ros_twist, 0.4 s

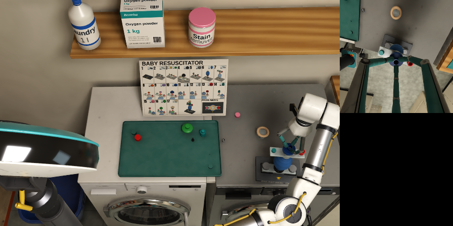R 491 -668 244, 0 0 -100, -24 -97 0, 16, tips 0 -14 199, 11 7 199, -15 8 199. Base. Camera -194 -260 1564, 54 5 -84, 4 -100 -4

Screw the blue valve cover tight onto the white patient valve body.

twist: {linear: {x: 0.000, y: 0.001, z: -0.015}, angular: {x: 0.00, y: 0.00, z: 0.47}}
gripper: {position: 0.002}
thumb: {thumb_x: 0.000, thumb_y: 0.000, thumb_z: 0.000}
index: {index_x: 0.000, index_y: 0.000, index_z: 0.000}
middle: {middle_x: 0.000, middle_y: 0.000, middle_z: 0.000}
cmd_vel: {linear: {x: 0.000, y: 0.000}, angular: {z: 0.000}}
